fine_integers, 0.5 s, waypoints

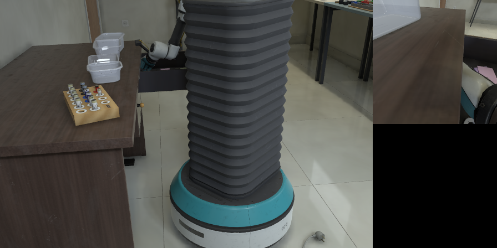R -7 -632 596, 44 -37 -82, -64 -77 0, 38, tips 15 10 125, 15 83 126, 7 43 74, -10 40 66, -21 39 60. Base. Camera 1106 797 1141, -65 -63 -42, -68 73 -3
-695,-63157,59616,26462,-9604,8389,3802,1543,1016,12452,1503,8317,12551,653,4318,7372,-972,4033,6616,-2131,3897,5963,0,0,0

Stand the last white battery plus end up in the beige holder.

-520,-63139,59298,26493,-9602,8365,3015,1540,1693,12454,1562,7667,12557,654,4319,7381,-975,4042,6594,-2081,3899,5902,-5,13,3
